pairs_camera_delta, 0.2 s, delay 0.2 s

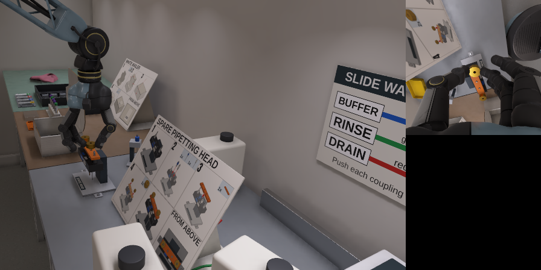R -319 16 968, -9 93 37, -99 -3 -17, 21, tips 0 -20 178, 30 46 178, 0 25 178, -30 46 178. Camera 592, 8 -93 -37

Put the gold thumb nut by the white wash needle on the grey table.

position x=+9 y=+27 z=-75 rotation rx=-4.2 ry=+42.8 rz=+16.7 grip=-15 thumb thumb_x=+0 thumb_y=+15 thumb_z=-6 index index_x=+0 index_y=+0 index_z=+0 middle middle_x=+0 middle_y=-20 middle_z=-7 ring ring_x=+0 ring_y=+0 ring_z=+0
